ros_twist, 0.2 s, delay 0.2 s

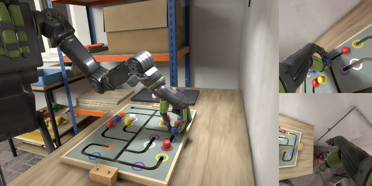R 511 10 311, 0 0 -100, 100 0 0, 96, tips 15 -12 123, 21 106 124, 4 106 125, -13 107 122, -28 104 102. L 585 362 37, -1 0 -100, -89 -45 1, 14, tips 14 -32 124, 24 -60 125, 6 -61 126, -10 -43 56, -22 -42 51. Base. Camera 945 -40 329, -75 58 -31, 63 77 -8

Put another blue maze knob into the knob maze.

right_twist: {linear: {x: 0.001, y: -0.002, z: -0.001}, angular: {x: 0.00, y: 0.00, z: 0.00}}
right_gripper: {position: 0.096}
right_thumb: {thumb_x: 0.000, thumb_y: 0.000, thumb_z: 0.000}
right_index: {index_x: 0.000, index_y: 0.000, index_z: 0.000}
right_middle: {middle_x: 0.000, middle_y: 0.000, middle_z: 0.000}
right_ring: {ring_x: 0.000, ring_y: 0.000, ring_z: 0.000}
right_little: {little_x: 0.000, little_y: 0.000, little_z: 0.000}
left_twist: {linear: {x: 0.038, y: -0.072, z: 0.000}, angular: {x: 0.00, y: 0.00, z: 0.00}}
left_gripper: {position: 0.001}
left_thumb: {thumb_x: 0.000, thumb_y: 0.000, thumb_z: 0.000}
left_index: {index_x: 0.000, index_y: 0.000, index_z: 0.000}
left_middle: {middle_x: 0.000, middle_y: 0.000, middle_z: 0.000}
left_ring: {ring_x: 0.000, ring_y: 0.000, ring_z: 0.000}
left_little: {little_x: 0.000, little_y: 0.000, little_z: 0.000}
cmd_vel: {linear: {x: 0.000, y: 0.000}, angular: {z: 0.00}}
